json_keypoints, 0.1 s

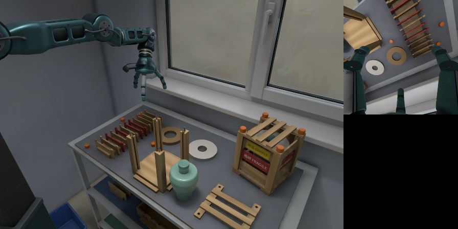R 528 -288 301, 0 0 -100, 100 0 0, 148, tips 0 -84 153, 73 42 153, -73 42 153. Base. Camera -426 -550 775, 84 13 -53, 14 -99 -4
{"arm": {"points": [529.0, -288.6, 421.3, 444.6, -288.4, 301.7, 612.4, -288.5, 300.9], "thumb": [0.0, -84.1, 152.5], "index": [72.7, 42.0, 152.6], "middle": [-72.7, 42.0, 152.6]}, "base": [0.0, 0.0, 0.000]}

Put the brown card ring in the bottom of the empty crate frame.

{"arm": {"points": [531.0, -289.5, 420.0, 446.2, -289.1, 300.6, 614.0, -289.2, 299.5]}, "base": [21.7, -0.2, -0.023]}
